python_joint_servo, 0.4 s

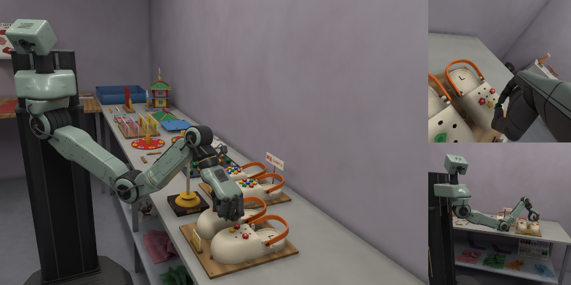R joints -41 58 80 -16 -104 18, 662 460 124, 0 0 -100, 97 26 0, 3, tips 22 39 129, 24 69 131, 8 54 77, -13 50 69. Torso joints 392. Base. Camera 1424 42 667, -85 41 -33, 42 91 4
arm.servo_j([-0.721, 1.016, 1.397, -0.281, -1.810, 0.307])
arm.gripper.move(0.003)
arm.move_thumb(0.022, 0.039, 0.129)
arm.move_index(0.024, 0.069, 0.131)
arm.move_middle(0.008, 0.054, 0.077)
arm.move_ring(-0.013, 0.050, 0.069)
torso.move(0.392)
base.move(0.000, 0.000, 0.000)

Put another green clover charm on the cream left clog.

arm.servo_j([-0.705, 1.017, 1.387, -0.235, -1.788, 0.259])
arm.gripper.move(0.000)
arm.move_thumb(0.023, 0.043, 0.127)
arm.move_index(0.025, 0.065, 0.129)
arm.move_middle(0.008, 0.053, 0.078)
torso.move(0.393)
